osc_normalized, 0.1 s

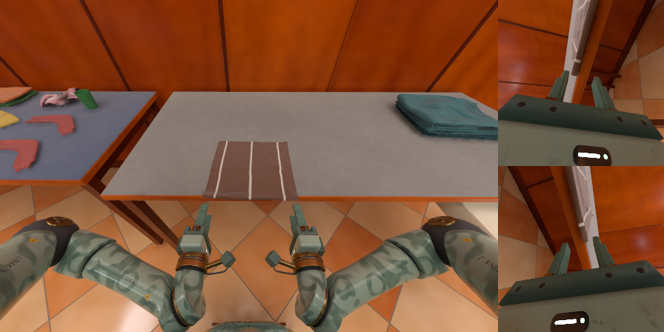R 436 -136 764, 99 -1 -17, 17 0 99, 44. L 437 126 766, 99 -1 -16, -16 0 -99, 44. Base. Head 0 48. Camera 215 0 1219, 67 0 -74, 0 -100 0

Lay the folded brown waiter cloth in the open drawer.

[0.000, 0.000, 0.000, 0.000, 0.000, 0.000, 0.20, 0.000, 0.000, 0.000, 0.000, 0.000, 0.000, 0.20, 0.000, 0.000, 0.000, 0.000, 0.000]
